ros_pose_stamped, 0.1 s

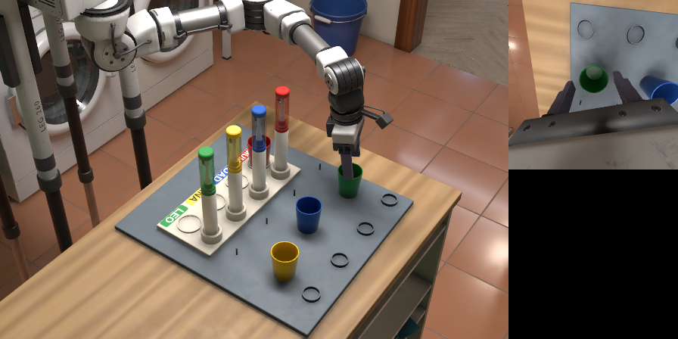R 799 152 103, 15 5 -99, 33 -94 0, 69. Base. Camera 1347 -955 1151, -45 61 -66, 81 59 -1
pose: {position: {x: 0.7987, y: 0.1516, z: 0.1030}, orientation: {x: -0.983, y: -0.166, z: -0.076, w: 0.012}}
gripper: {position: 0.0689}
base: {forward: 0.0000, left: 0.0000, turn_left: 0.000}

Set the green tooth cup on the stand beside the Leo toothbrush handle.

pose: {position: {x: 0.7987, y: 0.1516, z: 0.0960}, orientation: {x: -0.983, y: -0.166, z: -0.076, w: 0.012}}
base: {forward: -0.0001, left: 0.0002, turn_left: 0.000}
